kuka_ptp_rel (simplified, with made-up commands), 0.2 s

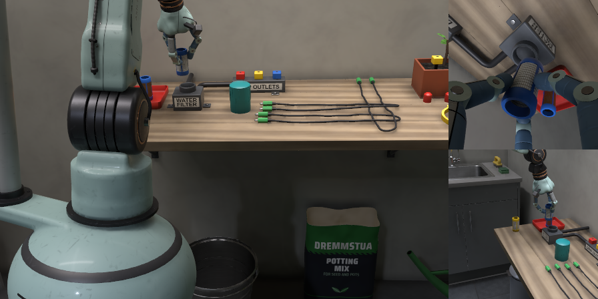R joints -19 11 101 -7 41 -105, 496 162 158, 28 7 -96, -60 79 -12, 28, tips 0 -21 146, 18 10 146, -20 12 146. Torso joints 192. Camera -715 -557 582, 80 40 -45, 43 -90 -4

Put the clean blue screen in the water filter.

PTP_REL {A1 0.40, A2 2.55, A3 -2.27, A4 -0.38, A5 -0.23, A6 0.97}
GRIP(12.7)
